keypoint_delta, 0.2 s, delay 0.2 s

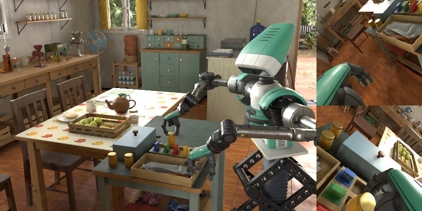R 55 662 1656, -1 100 1, -92 -1 38, 34, tips 15 21 124, 24 69 125, 6 72 125, -10 43 56, -22 42 51. L 143 591 1072, 0 100 1, 80 0 -60, 57, tips 15 -11 124, 24 -83 125, 6 -83 125, -10 -40 66, -22 -39 59. Base. Camera 1594, -1 29 96, 100 2 0

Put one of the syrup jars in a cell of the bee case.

R500504501485499503512499492t501518496i499492498m500491497r500500500l500500500 L500500500504500497497500503t500499500i500500500m500500500r500500500l501500499 B500500500
